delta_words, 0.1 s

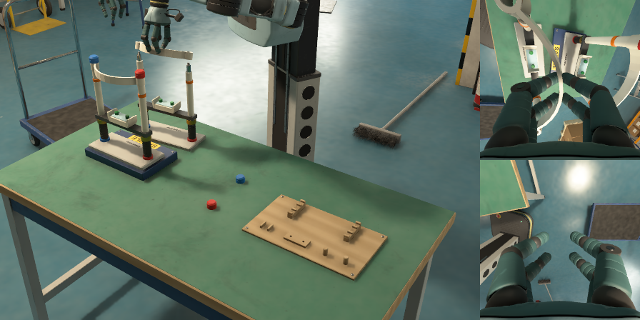R -503 737 2297, 0 100 0, -71 0 71, 29, tips 18 -23 131, 19 23 131, -19 23 131, -19 -22 131. L -275 700 1821, -13 96 -26, -45 -29 -85, 0, tips 18 8 129, 19 -6 129, -19 -7 129, -19 7 129. Base. Camera 1787, 0 52 85, 100 0 0

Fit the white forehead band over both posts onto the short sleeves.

R right 0 open 1i500500500m500500500r500500500 L left 1 down 8 tipaway 0t500482490i500530478m500531477r500468476
